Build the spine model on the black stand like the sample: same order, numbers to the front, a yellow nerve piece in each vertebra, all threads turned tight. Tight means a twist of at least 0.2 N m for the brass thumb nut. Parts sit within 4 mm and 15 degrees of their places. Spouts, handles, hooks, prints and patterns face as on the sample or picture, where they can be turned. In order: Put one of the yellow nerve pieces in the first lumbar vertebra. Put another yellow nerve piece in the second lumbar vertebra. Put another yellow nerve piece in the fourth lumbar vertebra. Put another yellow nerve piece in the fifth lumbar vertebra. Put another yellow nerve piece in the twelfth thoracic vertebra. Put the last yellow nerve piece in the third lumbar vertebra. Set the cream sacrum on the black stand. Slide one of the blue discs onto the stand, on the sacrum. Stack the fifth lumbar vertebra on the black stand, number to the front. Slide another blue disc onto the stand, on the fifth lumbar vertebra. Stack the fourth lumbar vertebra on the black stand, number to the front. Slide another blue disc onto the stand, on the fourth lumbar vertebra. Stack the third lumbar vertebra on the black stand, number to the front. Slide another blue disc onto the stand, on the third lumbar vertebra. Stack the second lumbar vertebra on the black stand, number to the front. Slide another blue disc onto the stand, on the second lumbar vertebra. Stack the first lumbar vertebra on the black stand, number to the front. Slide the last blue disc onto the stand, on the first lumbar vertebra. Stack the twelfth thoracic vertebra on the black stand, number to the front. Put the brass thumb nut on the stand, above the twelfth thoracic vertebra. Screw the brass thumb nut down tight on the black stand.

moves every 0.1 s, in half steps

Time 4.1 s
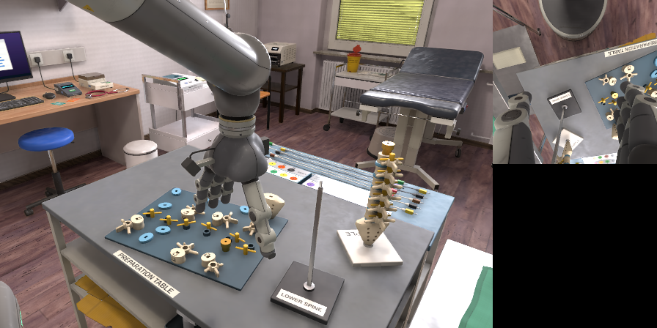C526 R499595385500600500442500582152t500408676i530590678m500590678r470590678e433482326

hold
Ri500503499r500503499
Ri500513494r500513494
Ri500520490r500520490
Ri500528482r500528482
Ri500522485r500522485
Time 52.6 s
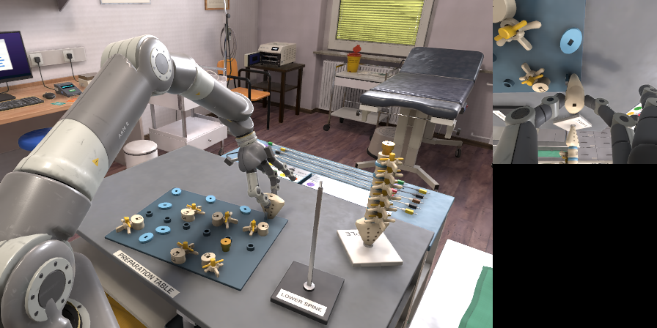C526 R521636476538591482549497587029t500472675i530614666m500524677r470613666e454530409

R499452497i500492505r500492505
R500420496i500492505r500492505
R503392490i500492505r500492505
R504378478i500492505r500492505
R508374461498500499500i500491504r500494503
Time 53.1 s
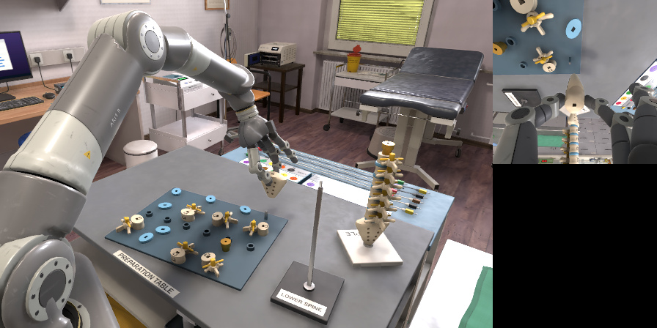C526 R522613474538591483549496587029t500472675i530602673m500524677r470601674e452518402

R512378448498498499500
R515386436
R521392421i500498501r500498500
R522400413500500500500
R524408405r500497501
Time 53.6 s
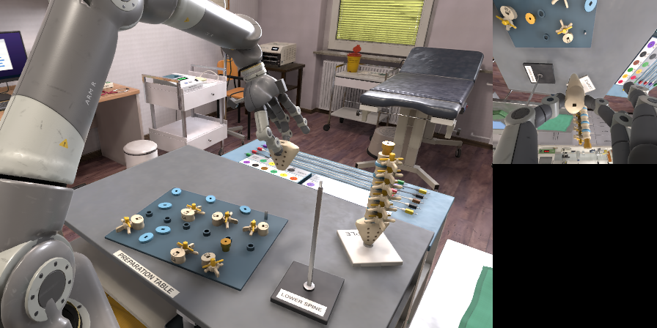C526 R526582455539591484547496588029t500472675i530595676m500524677r470596676e450498383

R526418397
R528426391497500501500
R528434387
R528442383
R530450379498500499500
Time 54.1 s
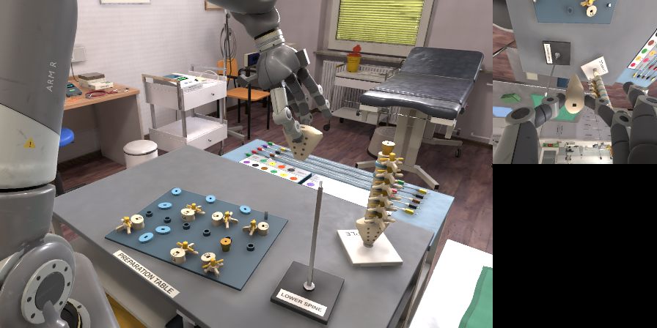C526 R533563425539591484547496588029t500472675i530594676m500524677r470594676e447485359

R529464385
R525480399
R519498429
R511508459
R504508482
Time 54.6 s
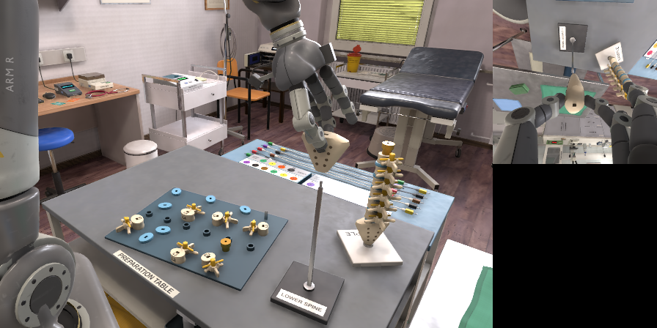C526 R539559402539591484547496588029t500472675i530594676m500524677r470594676e444480344

R502502496500500500500
R500500500
hold
R500502500
R498508499
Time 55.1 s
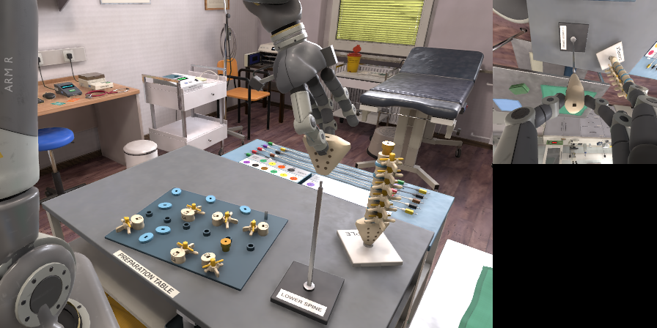C526 R539560402539591484547496588029t500472675i530594676m500524677r470594676e444480343

R498514499
R500516500
R500514500
R500508500
hold
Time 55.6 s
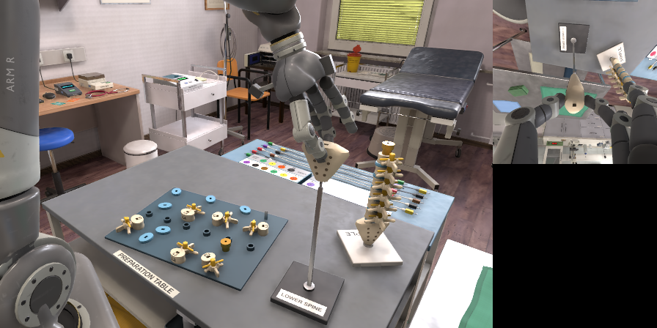C526 R539563402539591484547496588029t500472675i530594676m500524677r470594676e444480344

hold
R500500500
R500504500
R498508499
R500510500
R500508500
R500510500
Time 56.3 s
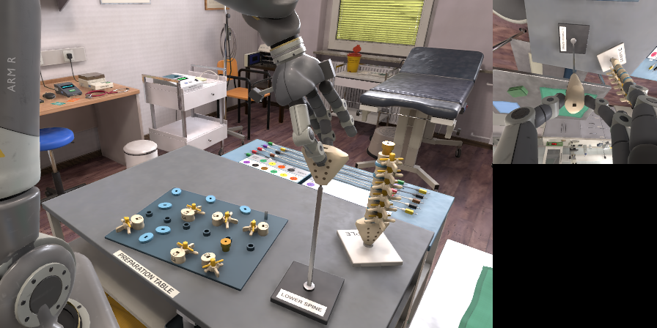C526 R539565402539591484546496588029t500472675i530594676m500524677r470594676e445480344

R500510500
R500510500
R500508500
R498510499
R498510499
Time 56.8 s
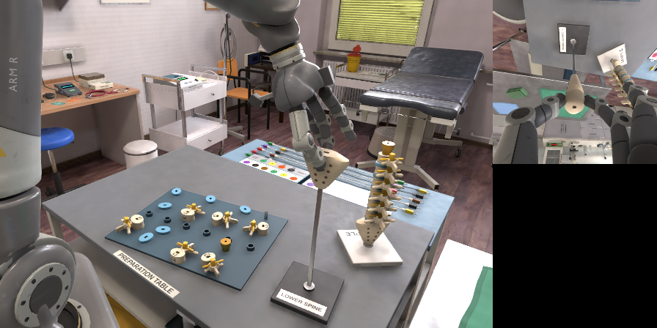C526 R539568402539591484547496588028t500472675i530594676m500524677r470594676e445480345

hold
hold
hold
R501514498
R500532500
